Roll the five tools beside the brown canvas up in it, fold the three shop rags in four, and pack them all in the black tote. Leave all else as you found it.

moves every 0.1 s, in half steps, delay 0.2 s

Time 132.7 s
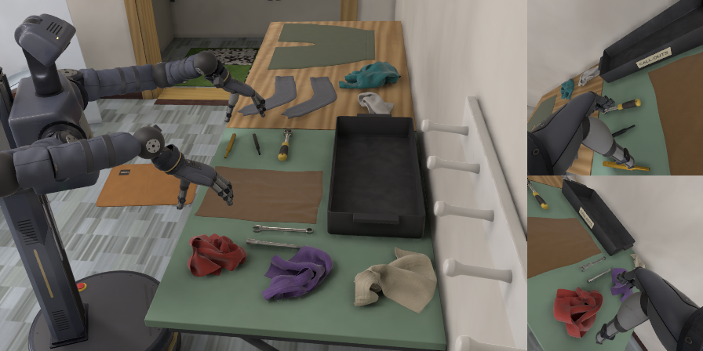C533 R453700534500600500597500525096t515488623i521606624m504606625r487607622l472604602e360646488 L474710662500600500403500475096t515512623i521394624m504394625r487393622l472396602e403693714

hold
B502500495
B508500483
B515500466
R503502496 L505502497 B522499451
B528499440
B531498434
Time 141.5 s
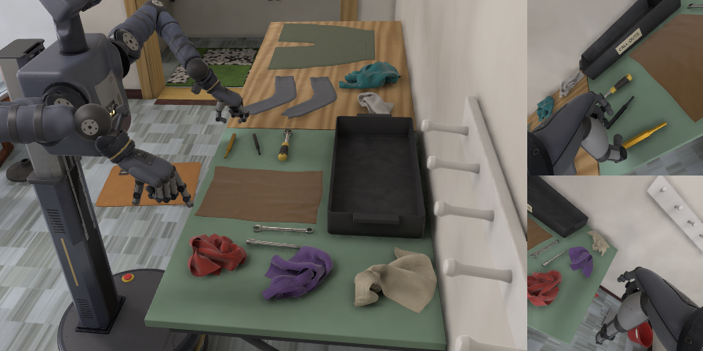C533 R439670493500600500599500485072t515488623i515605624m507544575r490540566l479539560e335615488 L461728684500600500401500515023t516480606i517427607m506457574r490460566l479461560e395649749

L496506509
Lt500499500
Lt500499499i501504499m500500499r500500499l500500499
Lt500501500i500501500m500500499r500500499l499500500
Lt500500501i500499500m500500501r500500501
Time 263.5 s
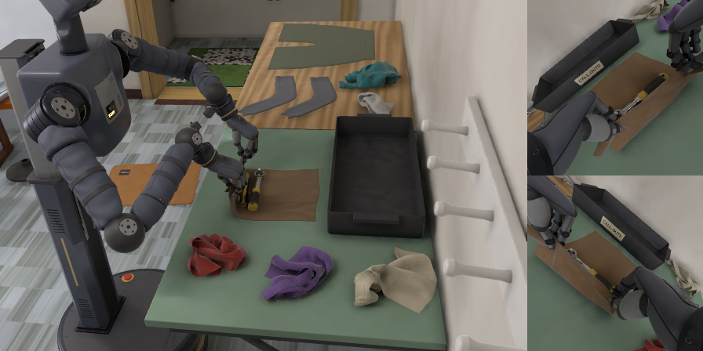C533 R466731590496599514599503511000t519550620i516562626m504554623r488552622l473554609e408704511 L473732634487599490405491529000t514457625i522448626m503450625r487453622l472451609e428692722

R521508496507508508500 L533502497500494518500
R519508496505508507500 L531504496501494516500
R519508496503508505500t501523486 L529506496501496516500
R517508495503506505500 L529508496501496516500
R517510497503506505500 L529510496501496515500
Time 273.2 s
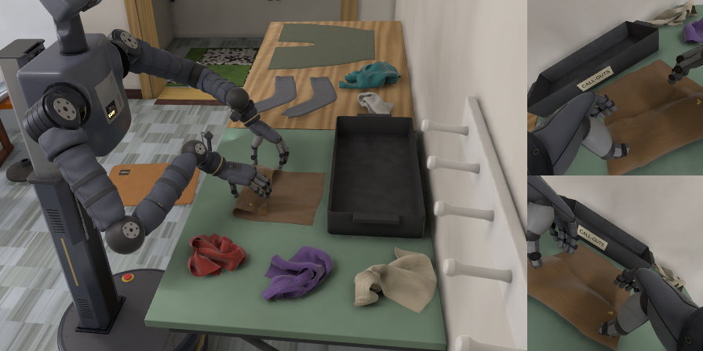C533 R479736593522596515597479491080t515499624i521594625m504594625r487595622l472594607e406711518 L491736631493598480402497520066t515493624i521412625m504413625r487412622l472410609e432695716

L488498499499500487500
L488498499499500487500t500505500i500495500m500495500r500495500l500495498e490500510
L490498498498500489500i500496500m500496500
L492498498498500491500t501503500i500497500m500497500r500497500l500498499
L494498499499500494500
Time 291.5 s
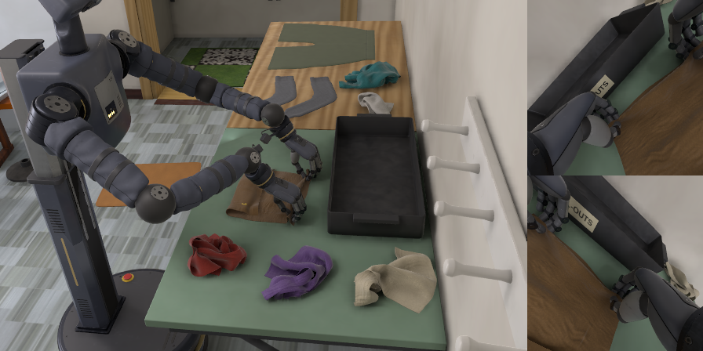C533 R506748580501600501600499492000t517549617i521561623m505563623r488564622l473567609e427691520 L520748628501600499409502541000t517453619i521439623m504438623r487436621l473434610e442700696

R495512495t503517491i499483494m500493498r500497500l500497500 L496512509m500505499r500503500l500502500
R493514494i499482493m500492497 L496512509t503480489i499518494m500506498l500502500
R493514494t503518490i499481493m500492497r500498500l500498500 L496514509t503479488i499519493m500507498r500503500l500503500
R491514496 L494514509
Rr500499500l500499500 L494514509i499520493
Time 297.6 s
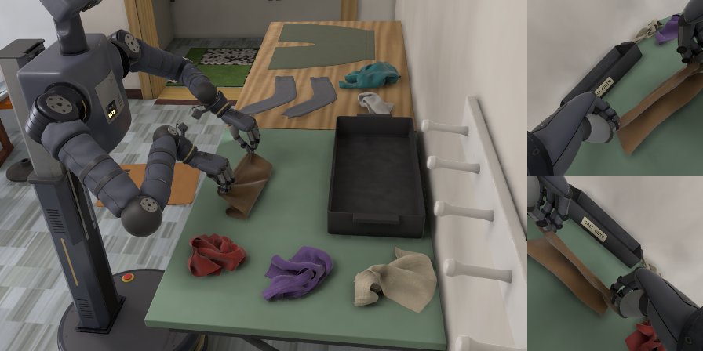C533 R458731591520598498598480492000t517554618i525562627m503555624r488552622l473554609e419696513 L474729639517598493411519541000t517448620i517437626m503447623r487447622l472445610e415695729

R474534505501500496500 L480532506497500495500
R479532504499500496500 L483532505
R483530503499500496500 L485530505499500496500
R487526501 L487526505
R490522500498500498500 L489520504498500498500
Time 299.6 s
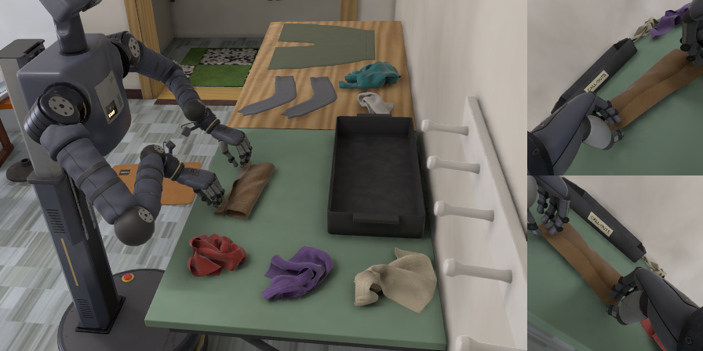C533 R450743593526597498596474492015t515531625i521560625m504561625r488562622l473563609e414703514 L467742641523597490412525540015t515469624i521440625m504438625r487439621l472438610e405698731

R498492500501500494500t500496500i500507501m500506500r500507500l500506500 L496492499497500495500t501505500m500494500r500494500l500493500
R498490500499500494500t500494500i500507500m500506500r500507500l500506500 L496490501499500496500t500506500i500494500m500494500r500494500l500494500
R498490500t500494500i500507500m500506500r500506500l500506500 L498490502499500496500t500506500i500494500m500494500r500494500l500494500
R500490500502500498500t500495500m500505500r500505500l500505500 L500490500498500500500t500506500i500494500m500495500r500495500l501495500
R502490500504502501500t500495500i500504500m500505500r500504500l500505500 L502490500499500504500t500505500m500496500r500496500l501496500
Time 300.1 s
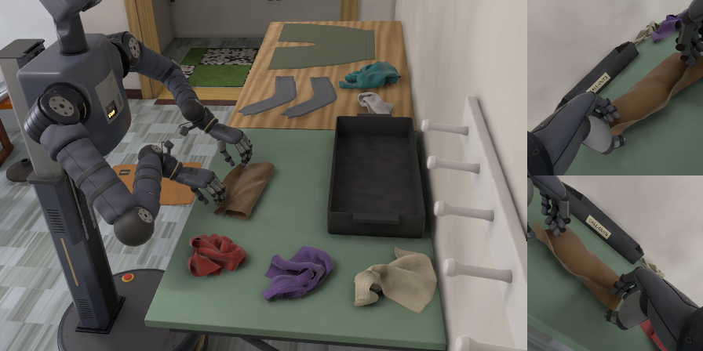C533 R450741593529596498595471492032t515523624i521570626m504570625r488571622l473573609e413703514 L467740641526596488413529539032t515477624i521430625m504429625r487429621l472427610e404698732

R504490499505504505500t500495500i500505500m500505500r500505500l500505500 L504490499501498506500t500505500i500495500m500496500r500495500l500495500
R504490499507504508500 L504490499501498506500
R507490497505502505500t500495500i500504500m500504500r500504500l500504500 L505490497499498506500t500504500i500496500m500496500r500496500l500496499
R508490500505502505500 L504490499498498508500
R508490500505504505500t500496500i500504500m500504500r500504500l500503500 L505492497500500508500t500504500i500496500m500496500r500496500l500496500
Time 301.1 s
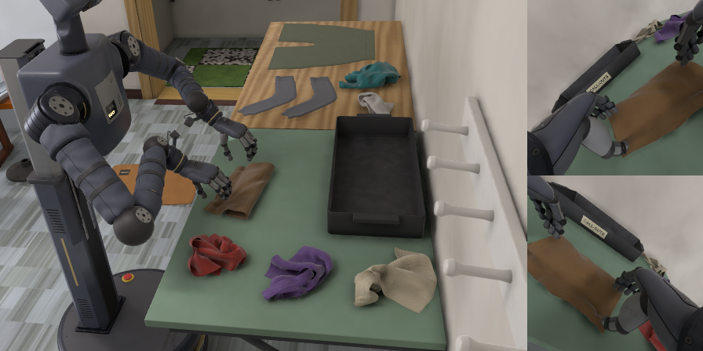C533 R453736593522597505597479486058t514510624i521584626m504584625r487584622l472586609e414701513 L469735640518598488410521537058t514490624i521416625m504417625r487416622l472413609e409696731

R517490497505504505500t500496500i500504500m500504500r500504500l499505499 L513492497501500506500t500504500i500496500m500496500r500496500l500496499
R517490497505502505500 L515492497501500506500t500503500
R519488496507502506500t500496500i500504500m500504500r500504500l500505499 L515490497498498508500t500505500i500496500m500496500r500496500l500496499
R519488496507504506500t500497500 L515488495498498508500t500503500l500498499
R519490498505504505500t500496500i500503500m500503500r500503500l500502499 L513490495501498506500t500504500i500497500m500496500r500496500l500497499
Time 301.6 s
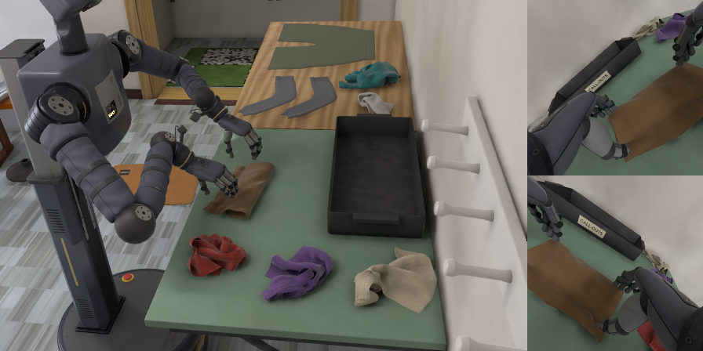C533 R457733592517598510597485482070t515505624i521589626m504589625r487590622l472592608e415698511 L472732639511599488408514536069t515495624i521411626m504411625r487410622l472408608e415695729

R518490500505502505500r500502500l500502499 L513492495501498506500
R516492499t500497500i500502500m501502500r500503500 L513494497t500503500i500498500m500497500
R513494497504502503500r500502500 L511494498499500504500l500498499
R509496498 L507496497
Rm500501500l499503499
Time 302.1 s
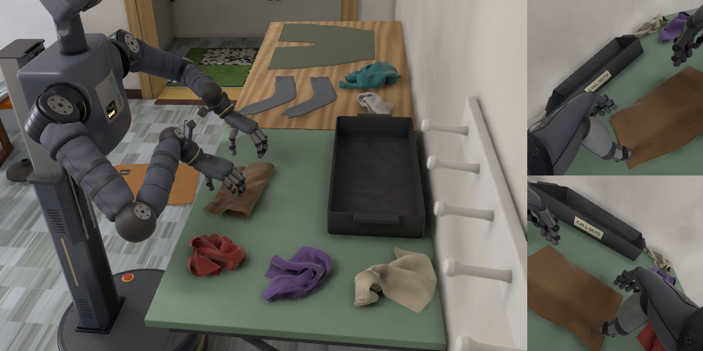C533 R462730592513598514597490479078t515500624i521593626m504593625r487594622l473592608e416697511 L476730638506599488407510535078t515500624i521407626m504406625r487406622l472405607e418695727

R502498500 L500500500
hold
hold
R507504506502502502500t500498500i500503500m500503500r500503500l500503499 L506504493497498504500t500502500i499497500m500498500r500497500l499496498
R516510510505504503500t500496500i500505500m500505500r500505500l500504498 L511508486494496507500t500504500i499495500m500496500r500495500l499494497
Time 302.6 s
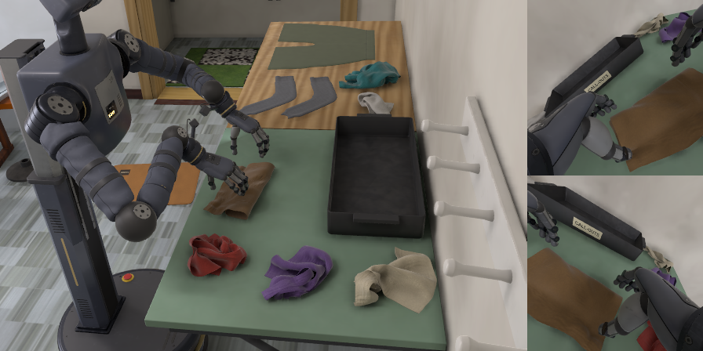C533 R463730592512598515597491478080t515499624i521594626m504594625r487595622l472595607e416696511 L476730638504599487407509535080t515501624i522406626m504405625r487406622l473407608e419695727

R524514513507504506500t500494500i500507500m500506500r500506500l500505497 L514514481492496509500t500506500i500493500m500494500r500493500l499493497
R525518516509506506500i500504500l500504498 L517518477492494511500t500504500i500496500r500496500
R519520514509506506500t500494499i500505499m500507500r500506500l499507497e506506511 L514520481489494512500t500506499i500495499m500493500r500493500l499493496
R514522509509506506500m500505500l499506497e502504509 L509522486489494512500r500495500
R509524504t500496499i500504499m500504500r500504500l500504498 L506524493t500504499i500496499m500496500r501496500l500496498
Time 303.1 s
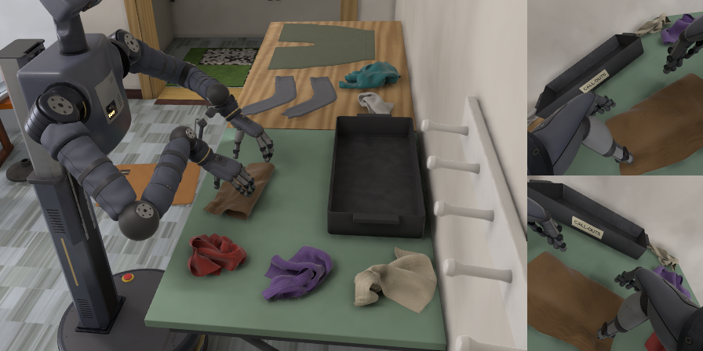C533 R467733594509598519597496475093t515493624i521601626m504600626r487601622l473598606e418698514 L479733634499598482405504531093t515507624i521399626m504400625r487399622l472401605e421698723

R504528503502502502500l500502499 L503526496497498504500
R502530502 L500530498r500499500
R502530502 L500532498
R500530502 L500530498
R500528500 L498530498
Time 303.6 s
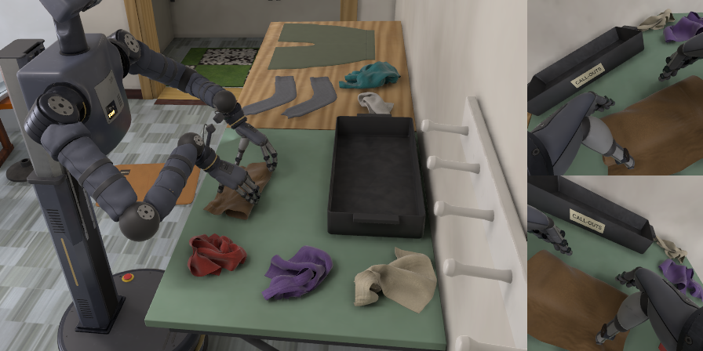C533 R470740596506597523596500472096t515488623i521605625m504606626r487607622l472604602e417700515 L480740632493597477404500528096t515512623i521395625m504394625r488393622l472396603e421701720

R500524500 L498524500
R500518500 L500518500
R500510500 L500510500
hold
R498500500
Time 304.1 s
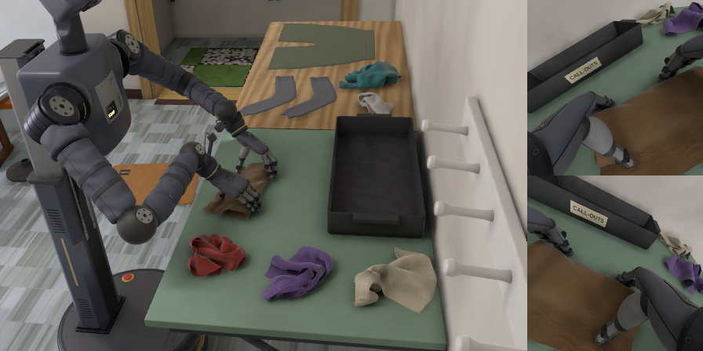C533 R470747596506597523596500472096t515488623i521605625m504606626r487607622l472604602e415703516 L480747631493597477404500528096t515512623i521395625m504394625r487393622l472396602e419704719

hold
Rt500502501i500499501r500498500l500499501 Lt500499500i500501500r500504500l500502501
Ri500499500m500498499 Lt500495501i500503501m500502500r500507500l500505503
Rt500504501i500497501m500496500r500497500l500498501 Lt500497501m500504500r500502500l500501501
Rt500505501i500495501r500491500l501494503 Lt500492502m500502500r500504500l500503502
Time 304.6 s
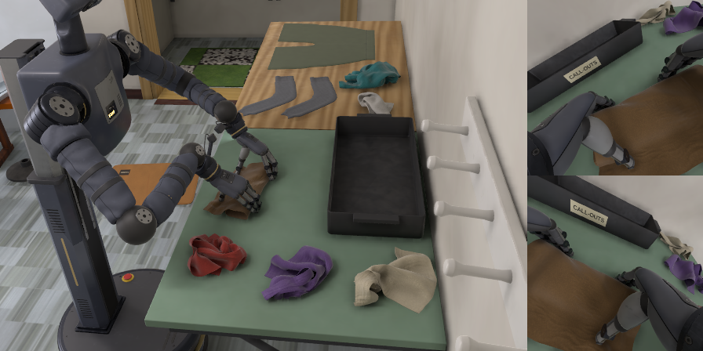C533 R470747596507597523596500472096t515488623i521605625m504606626r487606622l472604602e414703516 L480747631493597477404500528096t515512623i521396625m504394625r487394622l472397603e419704719

Rm500496500r500497500l500499501 Lt500496500i500501499m500504500r500502500l500502501
Rt500505501m500499500r500495500l500496502 Lt500498500i500502500m500504500
Rt500515502i500494501m500496500 Li500501499
Rt501524502i500489502m500494501r500496500l500496502
Rt501518501i500491501
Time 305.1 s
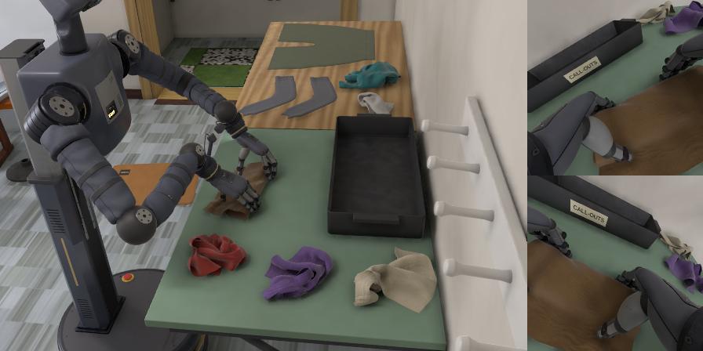C533 R470747596507597523596500472090t515495625i521599626m504601625r487599622l472600605e414703516 L480747631493597477404500528088t515505624i521403627m504400625r487400622l472401605e419704719

Rt500503500i500497500m500497500r500497500l500498501
Rt500494499i500502499m500499500r500497500l500498501 Lt500494501i500494498m500502500r500504500l500502501
Rt500492499i500503499l500498501 Lt500483502i501500500m500505500
Rt500495499i500501499r500498500l500498501 Lt501473501i500506501m500508500
Rt500497499r500498500l501498501 Lt501470498i500511501m500509500r500502500l501502501
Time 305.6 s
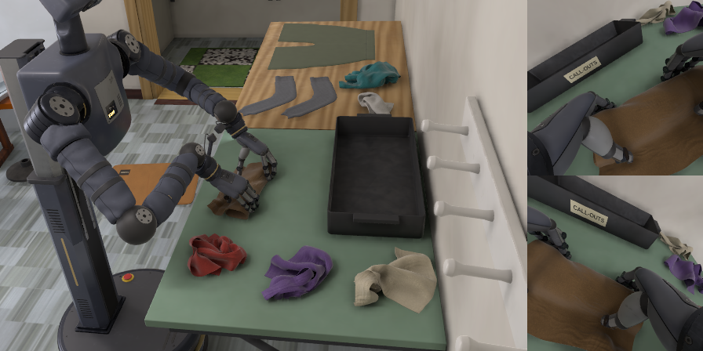C533 R470747596507597523596500472068t515511626i521591627m504596626r487594622l472595607e415703516 L480747631493597477404500528087t515504625i521404627m504401625r487401622l472401605e419704719

R498502502502500500500t500501500i500499500m500499500r500498500 Lt501477497i500509501m500509500r500503500l501503501
Rt500511500i500494501m500495500r500497500l500498501 L500502502t501480496i500509499m500510500r500506500l500505502
Rt501516499i500491500m500493499 Lt500486496i500509497m501513499r500512500l500511502
R500502500500500500500t500512499r500497500l500498501 Lt498495498i500505497r500511500l500510502
Ri500493500m500494500r500494500l500495501 Lt498498499i500503498m500511500r500508500l500505501
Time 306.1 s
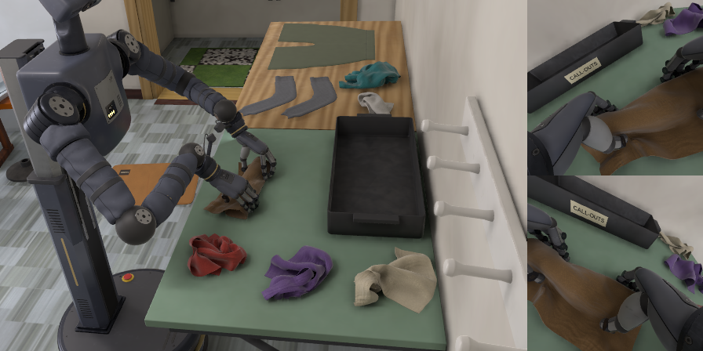C533 R469747596507597523596500472065t515512626i521590626m504594626r487591622l472592608e414703516 L480746631493597477404500528049t518477625i521416629m504409625r487409622l472407608e419703719

Rt500504499i499493499r500492500l500493501 Lt497502500i500500499m500507500r500501500
Rt500502499i499494499r500492500 L498506502500500500500t497510500i500495499m500501500r500496500l500496500
Rt500501500l500497500 Lt497516500i500492500m500498500r500492500l501496500
Rt500502500i500496500m499498500r500495500l500497500 Lt497515500m500497500l500494499
Rt500502500 Lt498511500i500497500
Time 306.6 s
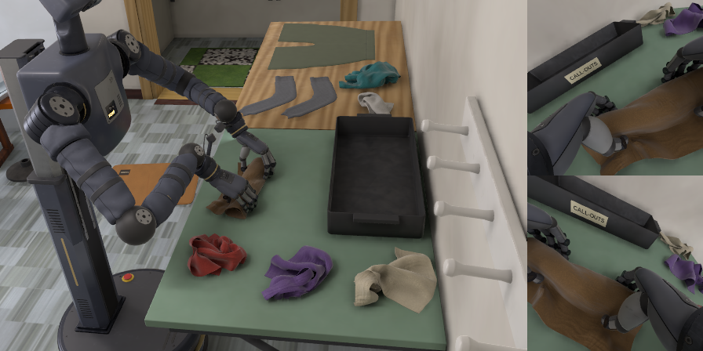C533 R469747596507597523596500472059t516512625i521586625m505587625r488585621l472585610e414703516 L481746631493597477404500528053t518482624i521416626m504412625r487416622l472414609e419704719

Rt500501500 Lt499504500
Ri500498500m500499500 Lt500500499
Lt500496500i500502500m500503500r500503500l500501500
R498500502t499500500i500499500m501500500r500501500l500502500 Lt501489501i499506500m500504500r500506500l500504501
Rt500497500i500501500m500501500r500504500l500505500 Lt501476499i499513500m500508499r500506500l500505500
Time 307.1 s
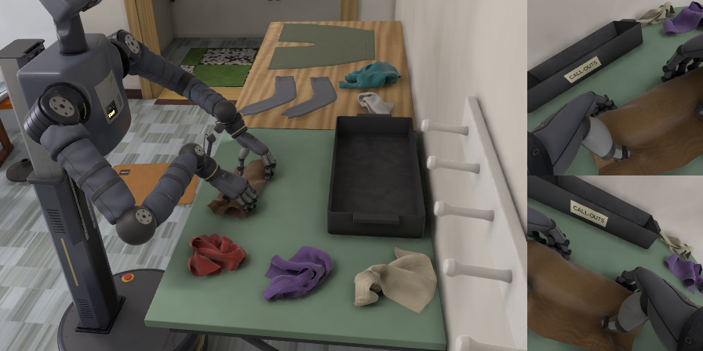C533 R469747596507597523596500472060t516511625i521585625m504586625r488581621l472581610e414703516 L480747631493597477404500528072t515497624i521410626m504409625r487410622l472409609e419704720

Rt500496499i500502500r500506500l501505500 Lt502470496i499516499m500510499r500505500l499502499
Rt500496499m500501500r500506500l500506499 Lt501478497m501510499r500505500l499502499
Rt500498500m500501500r500504500 Lt500486498i500509499m501511499r500508500l499505498
Rr500501500 Lt498491498i500507499r500508500l500506499
Rt500506500i500497500m500499500r500494500l500494500 Lt498492499i500505500m501509500r500505500l500503500
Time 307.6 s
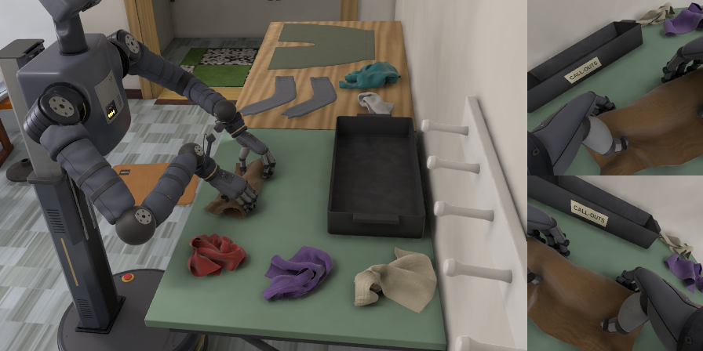C533 R469747597507597523596500472065t515507624i521587625m504587625r488587621l472589609e414703516 L480747631493597477404500528051t517483624i521421625m503414625r487418622l472418610e419704720

R500502500t500515499i500493500m500496500r500493500 Lt498497500i500499500m501504500r500499500l500497501
Rt501525497i500487500m500493500 L498504502t498504500i500494500m501500500r500494500l500493500
Rt502526496i499486499m500492499r500496500l500497500 Lt498506500i500493500m500499500r500493500l501495500
Rt501518497i499489499m500494499r500496500l500497500 Lt497507500l500495499
Rt501512499i500491500r500496500l500497500 Ll500497500
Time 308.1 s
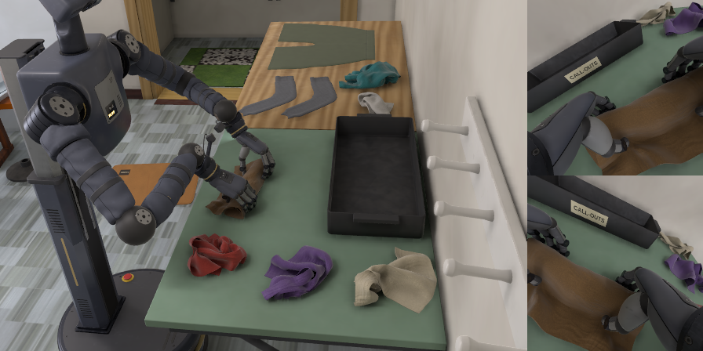C533 R469747597507597523596500472057t515513624i521585625m504585625r488583621l472583609e414703516 L480747632493597477404500528052t517485625i521421625m504416626r487420622l472418610e419703720

Rt501510499m500496500 Lt498497500i500501500m500501500r500505499l500503500
Rt500505500i500494500m500498500r500499500l500501500 Lt499486499i500506500m500503499
R500502500t500499500i500497500m500499500r500502500l500503500 Lt500474497i499512499m500506499r500504500
Rt500498500i500498500l500504500 Lt501466493i499516498m500510499
Rt500506500r500498500l500498500 Lt501469492i500516497m500512499r500504500l500504500
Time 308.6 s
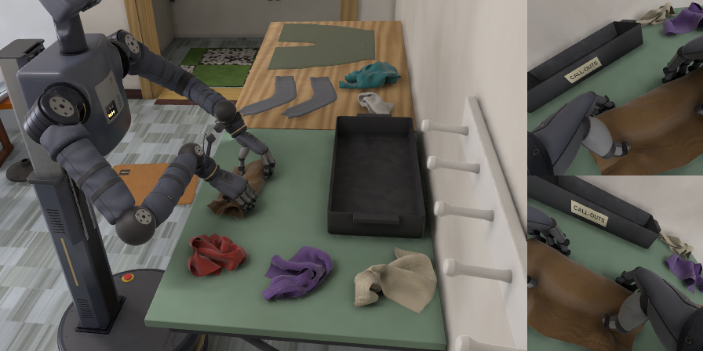C533 R469747597507597523596500472054t515514624i521584626m504582625r488579621l472580609e414703516 L480747631493597477404500528059t517489624i521418625m504413625r487419621l473418609e419704720

Rt501520498i499491500m500495500 Lt501474494i500514498m501511499r500505500
Rt502531494i499485499m500492499 Lt500479495i500512498l500504500
R498502500t502535492i499482498m500491499 Lt499484497i499510499m501510499r500506500l500503500
Lt500475494i499514498m500512499
R500506500i500482497m501490498r500496500l500498500 Lr500504499
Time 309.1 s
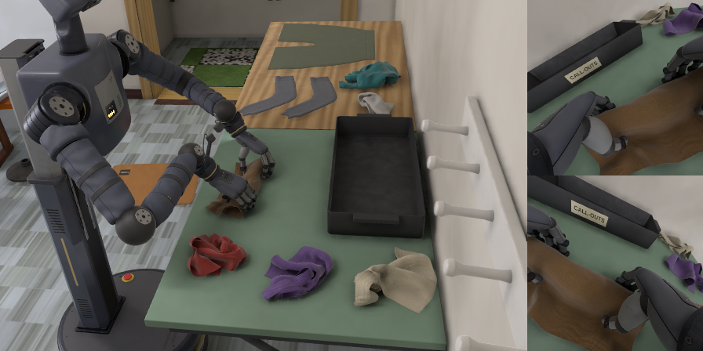C533 R469747597507597523596500472055t515513625i521584626m504582625r488580622l472580609e414703516 L480746632493597477404500529048t517481624i522423625m504415625r487421622l473422609e419703720

Rt502528492i500481497m501489498l500497500 Lt501474493m500512498r501504499
Rt502529492i499480497m500488498r500495500 Lt501473493i499514497
Ri499480497l500498500 Lt501471492i499515497
Rt502530491r500496500 Lt501470492m501513498l500501500
Rm501489498r500496500l501498500 Lt502469491i499516497
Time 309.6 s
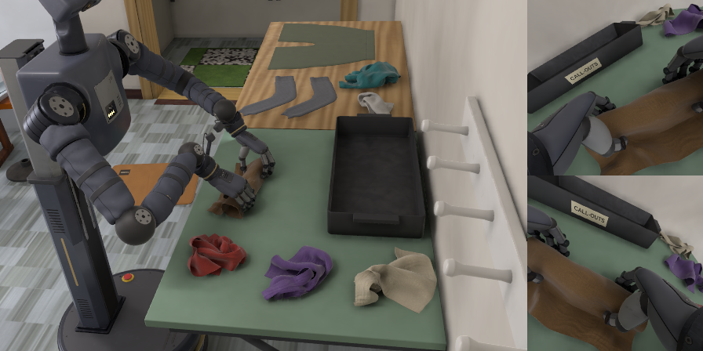C533 R469746597506597524596501472047t516520624i521583625m504581625r488578622l472577609e414703516 L480746631494597476404501529047t516482624i521424625m504416625r487422622l473424609e419703720

Rt502531491i499480497 Li499517497m501514498
L498506500t502468491
Rm501489498r500496500
R498508500i500480497l500499500 Ll500501500
Lr500504499
hold
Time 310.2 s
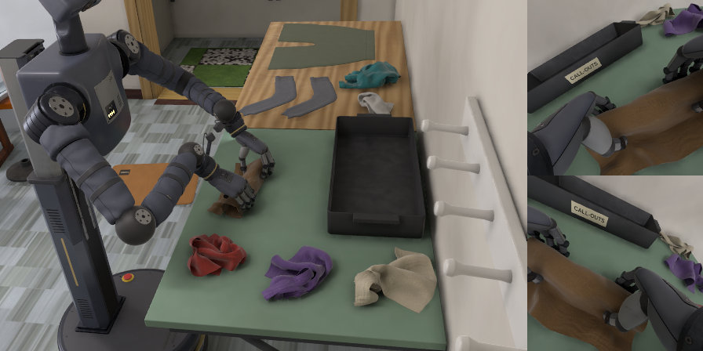C533 R469746597506597524596501472045t516520624i521581625m504579625r487576622l473575609e414703516 L480746631494597476404501529047t516481624i521424625m504416626r487422622l472425609e419703720

R500508502i499480497m500489498 Li499517496
Rt501532491r500497499
hold
Ri499480497l500499500
Rt501532490m501489498r501496500
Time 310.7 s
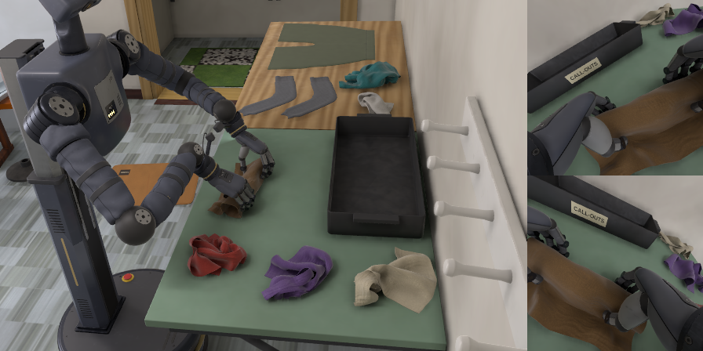C533 R469746597507597524596501472044t517521624i521581625m504578625r487575622l473574609e414703516 L480746631494597476404501529046t516482624i521424625m504416626r487422621l472426609e418703720

Ri499479497l500499500
Rm500490498r500496500l500497500 Lr501504500
Rt500518494i500484497m500492498 Lm500514498
Rt499513497i500488498m500493499
Rt499507498i500491499m500495499l500499500 Lt502468490
Rt498502500i500494500m500497500r500498500l500499500
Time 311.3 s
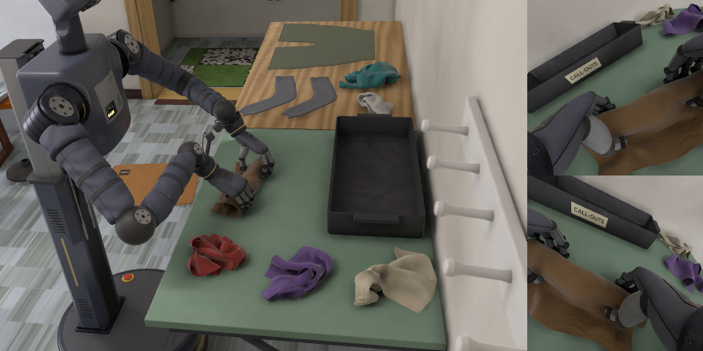C533 R469746597507597524596500472032t517529623i521577625m504574625r487570622l473571609e414703516 L480746631494597477404501529045t516481624i521425625m504416626r487423622l472426609e418703720

hold
Ri500493499
hold
hold
hold
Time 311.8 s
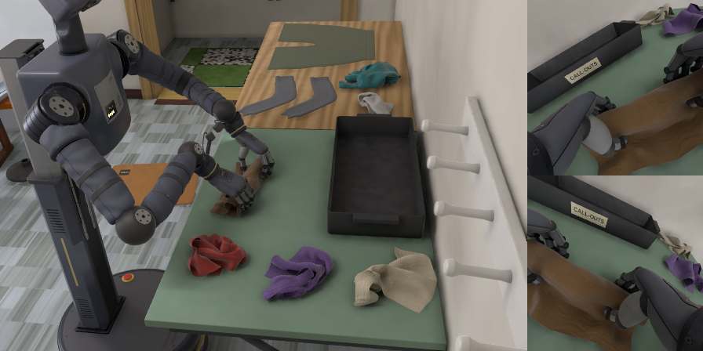C533 R469746597507597524596501472033t518527623i521577626m504574626r487570622l472570609e414703516 L480746631493597477404501529045t516481624i521425625m504416626r487422622l472426609e418703720

hold
Ll500501500
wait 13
R498508502 L500502500
R498504502e502496498 L500498502
R498496500 L500490500
R498490500 L500484500
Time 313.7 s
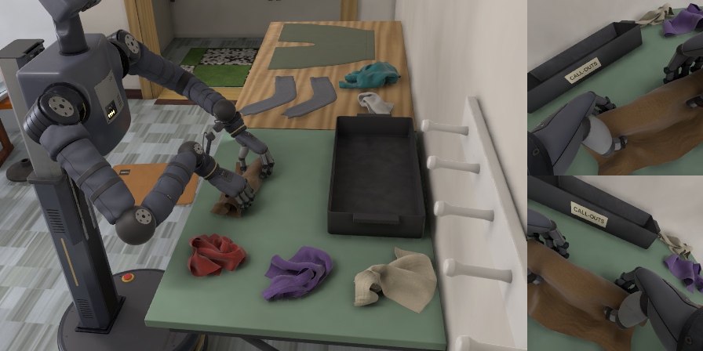C533 R469746597506597524596501471033t517527624i521576626m504573626r487569622l472570609e414703516 L480746631493597477404500529045t516481624i521425625m504416626r487422622l472427609e419703720

R498484502t499505499m500497499 L500482500
R500482502t500507498i500494499m500497499r500498499l500499500 L500488500t502471491i499514497m500514497r500504499l500501500
R502482500t500508498m500497499 L502488500t502477492m500514497r500504499l500503500
R502482500t500509498i500494499m501496499 L502486500i500512497m500514497r500503500l500504500
R500478500t500510498i500494499 L500480500t502481493i500512497r500503500
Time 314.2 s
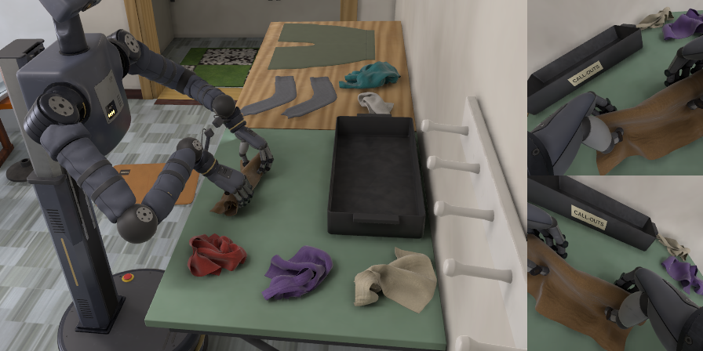C533 R468743597507597523596500472030t516528624i521573625m504572625r487568622l472570609e415702515 L480742631493597477404500529023t516465621i521433624m504421625r488427621l472427609e419702720

R498478500498500498500t501511497i500494499m500496499l500499500 L496480499t500496499i500505499m500508499l500504500
R500480500t501512497i500493499m500495499 L498480500t500500501i500503500m501506500l500504500
R500482500t501513496i500492499r501498500 L500482500t500496499i499506499m501507499r500502500l500504500
R500486500t501510497i500493499m500496499r501497500l500498500 L500488500t501496500r500501500l500504500
R498492500t500507498i500495499m500496499r500497500l500497500 L500492500t500500501i500502500m500501500
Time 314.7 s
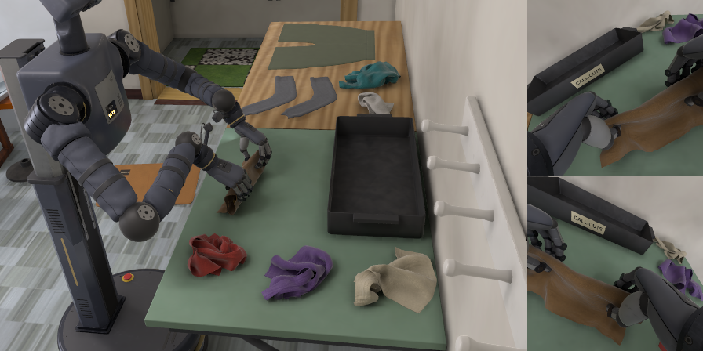C533 R469737597508597523596499472016t516536622i521567624m504568624r487567621l472569609e417700516 L480737631493597477404500528005t516457619i521440623m504434624r488430621l472433609e421701721

Rt500506498i499496499m500496499r500497500 Lt501497499i500504499m500502500r500501500l500503500
Rt500506498i499496499m500496499l500498500 L500496500t501492497i500507498m500503499
Rt501506498i500496499m500497500r500498500l500498500 Lt500497499i500503499m500502500
Rt501506498i500495499m500497500r500498500l500498500 L500498500t501494498i500505499m500502500l501501500
Rt501507498i500494499m500497500r500497500l500497500 Lt501491497i500507498m500502500r500501500
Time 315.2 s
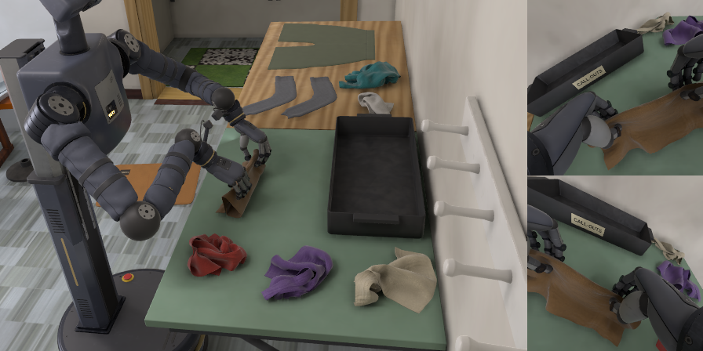C533 R468736597508597523596499472000t516546619i520560623m504562623r488563621l472565609e417700516 L480736631493597477404500528003t516458621i521441624m504437624r488432621l472438609e421700721

R500500500t501508497i500493498m500497499 Lt501488495i500508497m500504499l500501500
Rt501510496i500492497m500496499r500497500l500498500 Lt502486494i499510497m500504499r500502500l500502500
Rt501512495i500490497m500496499l500498500 Lt502483492i499512496m500505498
Lt502480491i499514495m500505498r500502500
Rt501513493i499488496m500496499r500498500l500498500 Lm500505498r500502500l500501500
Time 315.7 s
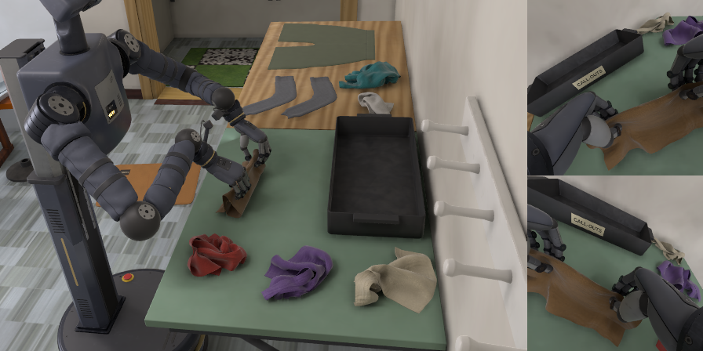C533 R469736597507597523596499472000t517548619i521560624m504559623r488559621l472562609e417700516 L480736631493597477404500528002t516457621i521441624m504439624r488434621l472440609e421700721

Rt502515493i499487496m500495499 Lt502480490m500505498r500502500l500501500
Rl501498500 Lt502479490i499516494m500506498r500502500l500502500
Rt502516492i499486495r500499500 Lr500502500
Rt502516492i499485495m501494498r500498500l500498500 Lr500502500
Li500517494r500502500l500501500
Rt502517492r500498500 Lm500506498r500502500
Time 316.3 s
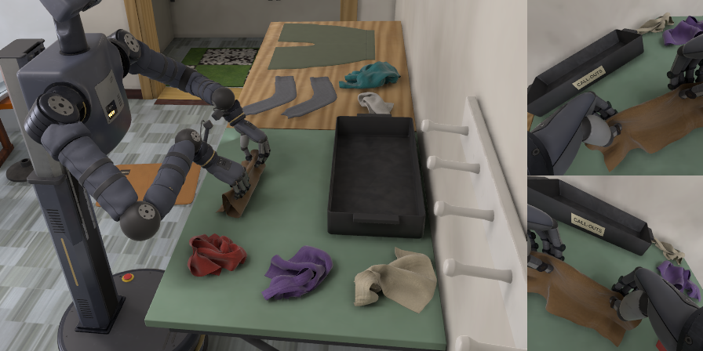C533 R469736597508597523596499472000t516549620i522560625m504557624r488557622l473559609e417700516 L480736631493597477404500528000t516456622i520441625m504440624r488437621l472442609e421700721

Rt502518491i498485494l500499500 Lt502484493i500514495m500505498
Rm500494498 Lt501492497i499509497m500503499l500501500
R500498500t503523487i498481492m500492497r500499500l500499500 L500496500t501490497i499510497
R500494500t504524486i498480492m500491496 L500492500t501489496
R500488500r500499500l500499500 L500486500
R500482500t504525485i499479491m501491496r500499500 L500482500t501485493i499513495m501505498r500501500l500501500
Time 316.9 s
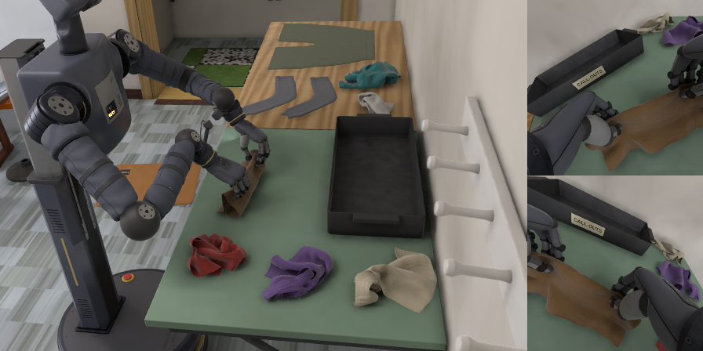C533 R469736597507597523596499472000t516549620i522560625m504557624r488555622l472556609e417700516 L480736631493597477404500528001t516457623i521441626m504441625r488440621l472444610e421700721

R498478500i500478491e511488498 L500478500t502481491i499515494m501506498
R498478500500502502500r500499500l500499500 L500476500t502477489i499517493m501507497r500502500
R500480498 L500476500t503474486i499519492m500508497r500502499
R500480500m501491496 L500474500t504471484i498521491m500509496r500503499
R500482500 L500476502t504469482i497522490m500510496
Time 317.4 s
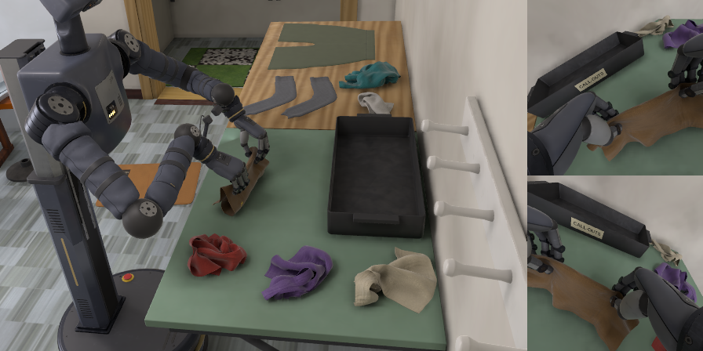C533 R469731597507597523596500471000t515550620i520560625m504556624r488553622l472555609e419698516 L480732631493597477404500528000t516457623i522442626m504441625r488441621l472445610e423699721

R498486500 L500482502l500501500
R498490500 L500488500t504469482r500501500
R498494498500500500500 L500492500i501523490r500501500
Lm501510495
Li500524490r500502500
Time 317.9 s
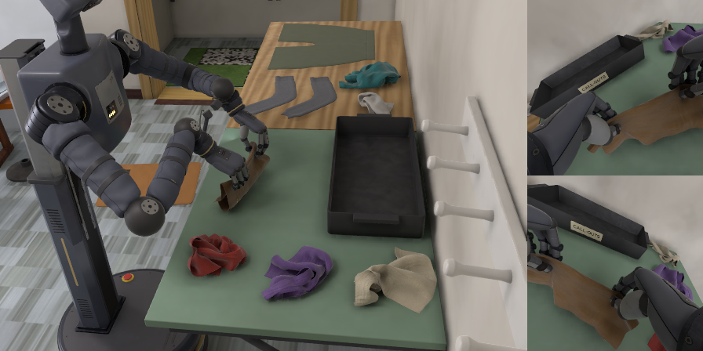C533 R469728597507597523596500471000t515550620i520560626m504556625r488553622l472555609e420697516 L480727631493597477404500528000t514456622i517441626m503442625r488443620l472445610e424698721

Lt504468482l501501500
hold
Lt504468481r500502500
hold
L498496500
